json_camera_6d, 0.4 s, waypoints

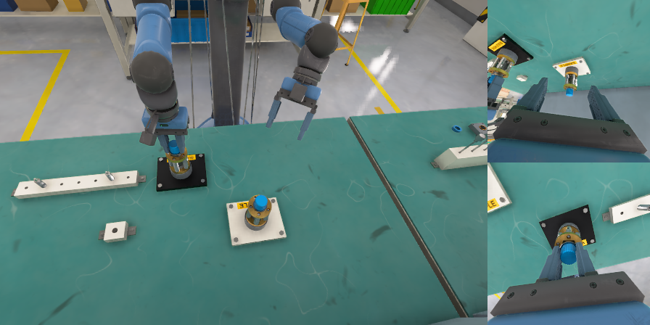R -187 -43 615, -6 57 82, -100 -1 -7, 29. L 110 -89 608, -33 90 30, 89 40 -21, 78. Camera 629, 7 -57 -82
{"right": {"position": [-0.187, -0.043, 0.615], "rotation": [0.030, 0.822, -0.568, -0.998, -0.012, -0.069], "gripper": 0.029}, "left": {"position": [0.110, -0.089, 0.608], "rotation": [0.306, -0.198, 0.931, 0.893, 0.399, -0.209], "gripper": 0.078}}

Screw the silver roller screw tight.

{"right": {"position": [-0.186, -0.044, 0.616], "rotation": [-0.195, 0.798, -0.570, -0.979, -0.197, 0.060], "gripper": 0.001}, "left": {"position": [0.110, -0.089, 0.608], "rotation": [0.306, -0.198, 0.931, 0.893, 0.399, -0.209], "gripper": 0.078}}
